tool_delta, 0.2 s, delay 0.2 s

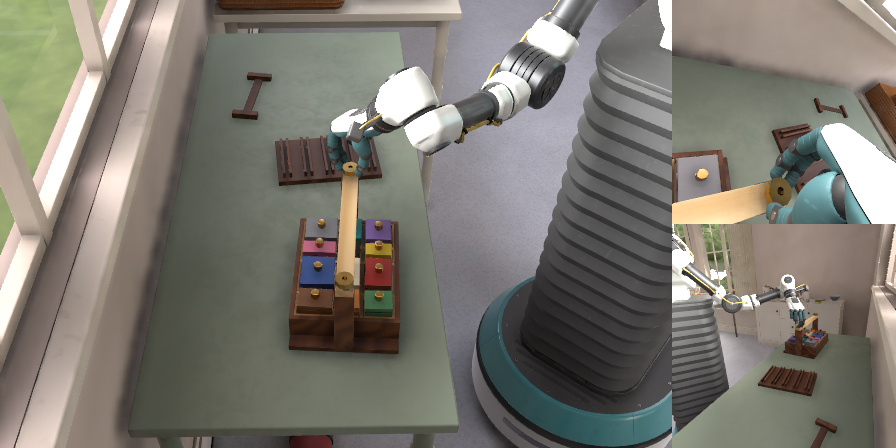R 26 850 1017, 0 100 0, -73 0 68, 20, tips 13 29 124, 24 63 125, 6 64 125, -10 40 61, -21 39 55. Base. Camera 1030, 0 70 71, 100 0 0

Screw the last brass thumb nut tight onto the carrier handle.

R500500500500500534485t505522492i498489496m500492497r500501496l500501497 B500500500
